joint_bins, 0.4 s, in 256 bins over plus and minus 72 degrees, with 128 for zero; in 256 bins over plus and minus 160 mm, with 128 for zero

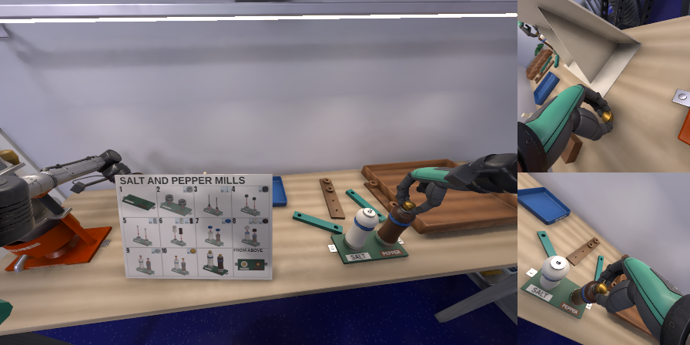R joints 96 78 -90 115 78 -57 20, 493 -281 176, -1 -1 -100, 94 34 -1, 16, tips 14 31 124, 24 63 125, 6 62 125, -10 41 57, -21 40 52. L joints 81 61 -102 40 134 -93 -130, 430 510 15, 0 0 -100, 22 98 0, 16, tips 15 -30 125, 23 -62 125, 6 -59 125, -10 -43 56, -22 -42 51. Torso joints 290. Base. Camera 122 19 509, 78 19 -60, 22 -98 -2

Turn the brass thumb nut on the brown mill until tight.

128 118 128 136 96 96 202 4 127 121 130 129 131 128 128 132 129 128 128 128 128 128 128 128 128 128 129 128 128 128 2 128 128 128 128 128 128 128 128 128 128 128 128 128 128 128 128 128 128 128
